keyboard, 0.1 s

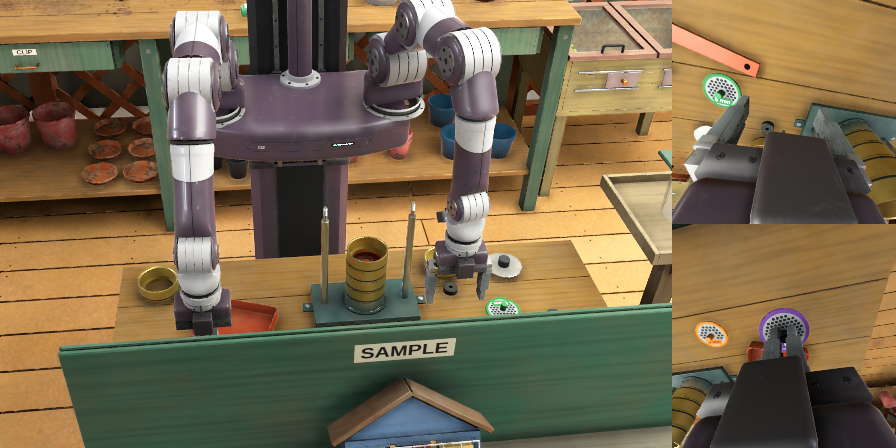R -213 1060 983, 0 100 0, -99 0 -12, 11. L 260 1081 1159, 0 100 -1, -99 0 -11, 94. Base. Camera 1168, 1 62 79, 100 -2 0

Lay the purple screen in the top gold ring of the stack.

R> a1 f1 s1 x6 L> a1 s1 B -8 8 0.0
